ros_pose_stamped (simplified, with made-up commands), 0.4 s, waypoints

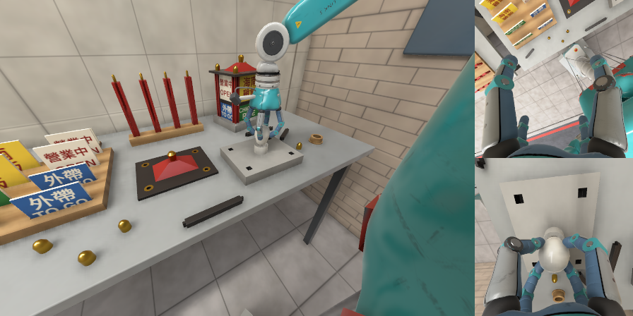R 388 -417 97, -1 0 -100, 40 -92 0, 38, tips 0 -26 122, 26 0 122, 0 25 122, -25 0 121. L 400 128 539, 1 0 -100, 0 -100 0, 126, tips 0 73 123, 73 0 123, 0 -73 123, -73 0 123. Base. Head -45 35. Camera 139 -62 305, 58 -58 -57, -71 -71 0
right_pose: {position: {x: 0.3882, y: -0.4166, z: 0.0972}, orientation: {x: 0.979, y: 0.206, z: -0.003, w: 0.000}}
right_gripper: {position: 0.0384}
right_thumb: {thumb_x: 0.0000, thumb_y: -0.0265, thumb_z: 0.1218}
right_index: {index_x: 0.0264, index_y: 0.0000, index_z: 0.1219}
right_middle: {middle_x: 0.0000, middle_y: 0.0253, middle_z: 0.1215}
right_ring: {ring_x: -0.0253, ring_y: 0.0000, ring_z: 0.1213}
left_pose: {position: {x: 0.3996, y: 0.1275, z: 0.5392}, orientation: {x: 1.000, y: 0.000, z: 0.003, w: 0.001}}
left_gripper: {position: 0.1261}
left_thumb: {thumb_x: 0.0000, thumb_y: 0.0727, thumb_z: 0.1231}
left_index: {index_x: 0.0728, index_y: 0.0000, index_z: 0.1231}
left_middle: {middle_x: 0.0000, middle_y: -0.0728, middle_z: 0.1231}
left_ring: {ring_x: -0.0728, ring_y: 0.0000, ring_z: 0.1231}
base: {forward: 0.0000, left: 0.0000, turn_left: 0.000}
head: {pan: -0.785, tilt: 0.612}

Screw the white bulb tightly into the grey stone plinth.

right_pose: {position: {x: 0.3885, y: -0.4167, z: 0.0981}, orientation: {x: 0.977, y: -0.214, z: -0.003, w: 0.000}}
right_gripper: {position: 0.0234}
right_thumb: {thumb_x: 0.0000, thumb_y: -0.0162, thumb_z: 0.1180}
right_index: {index_x: 0.0085, index_y: 0.0000, index_z: 0.1140}
right_middle: {middle_x: 0.0000, middle_y: 0.0085, middle_z: 0.1147}
right_ring: {ring_x: -0.0103, ring_y: 0.0000, ring_z: 0.1154}
left_pose: {position: {x: 0.3996, y: 0.1274, z: 0.5391}, orientation: {x: 1.000, y: 0.000, z: 0.003, w: 0.001}}
